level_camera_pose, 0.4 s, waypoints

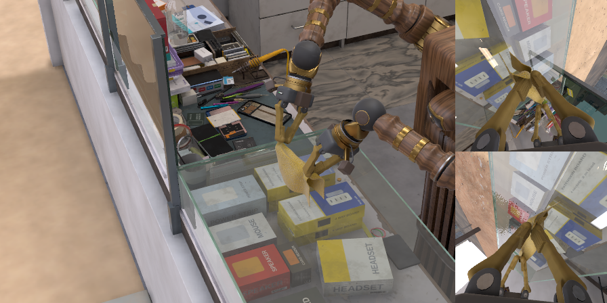R 84 1113 1507, -30 81 -50, 79 50 34, 2. L 141 1114 1374, -57 81 12, -79 -50 -34, 1. Camera 1365, -3 61 79, 100 5 0
R521778627470581450579550534002 L535778594443581512421450466001

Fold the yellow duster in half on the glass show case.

R518778625448561441560576526000 L532778592421561503441424475000
